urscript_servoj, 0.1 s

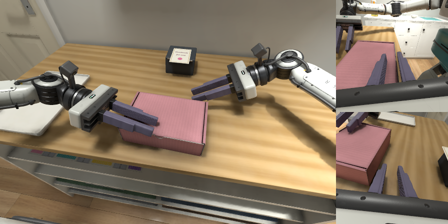R joints 71 32 -71 70 -50 67 -74, 543 -11 41, -10 88 -47, 99 11 0, 29. L joints 91 71 -110 114 -11 49 -89, 365 96 80, -8 -97 -24, -98 3 21, 28. Torso joints 215. Base. Head 10 48. Camera 148 14 382, 66 12 -74, 17 -98 0
servoj([1.2365, 0.5628, -1.2329, 1.2135, -0.8729, 1.1679, -1.2903]) # right
rq_move(197) # right
servoj([1.5881, 1.2476, -1.9180, 1.9941, -0.1942, 0.8565, -1.5518]) # left
rq_move(198) # left
set_torso([0.215])
set_base([0.000, 0.000, 0.0000])
set_head([0.1742, 0.8362])

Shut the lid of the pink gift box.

servoj([1.5986, 1.2527, -1.9149, 2.0014, -0.1996, 0.8556, -1.5365]) # left
set_base([0.000, 0.000, 0.0002])
set_head([0.1718, 0.8332])
